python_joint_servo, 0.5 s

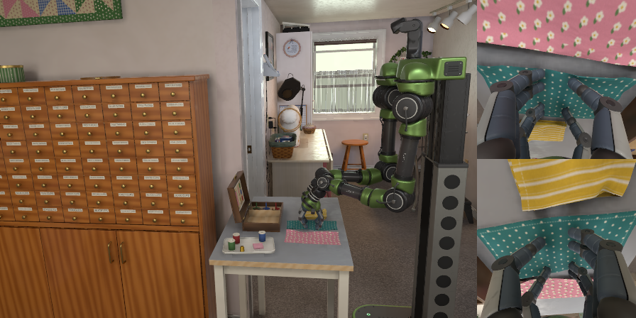R joints -21 -7 104 -10 -60 -156, 458 -82 818, -3 9 -100, -100 -2 3, 35, tips 0 -26 145, 12 26 147, -12 26 147. L joints -34 -1 98 -20 -63 -140, 457 -6 818, -3 -8 -100, 100 1 -3, 35, tips 0 27 145, 12 -26 146, -12 -26 146. Torso joints 673. Base. Camera 489 1822 1595, 17 -96 -23, -99 -16 -4
right.servo_j([-0.361, -0.124, 1.817, -0.170, -1.039, -2.730])
right.gripper.move(0.035)
right.move_thumb(0.000, -0.026, 0.145)
right.move_index(0.012, 0.026, 0.147)
right.move_middle(-0.012, 0.026, 0.147)
left.servo_j([-0.591, -0.019, 1.707, -0.345, -1.099, -2.443])
left.gripper.move(0.035)
left.move_thumb(0.000, 0.027, 0.145)
left.move_index(0.012, -0.026, 0.146)
left.move_middle(-0.012, -0.026, 0.146)
torso.move(0.673)
base.move(0.000, 0.000, 0.000)

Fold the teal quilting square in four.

right.servo_j([-0.359, -0.123, 1.808, -0.169, -1.037, -2.731])
right.gripper.move(0.028)
right.move_thumb(0.000, -0.022, 0.146)
right.move_index(0.012, 0.021, 0.147)
right.move_middle(-0.012, 0.021, 0.147)
left.servo_j([-0.591, -0.018, 1.700, -0.342, -1.097, -2.443])
left.gripper.move(0.012)
left.move_thumb(0.000, 0.012, 0.141)
left.move_index(0.012, -0.014, 0.144)
left.move_middle(-0.012, -0.014, 0.144)
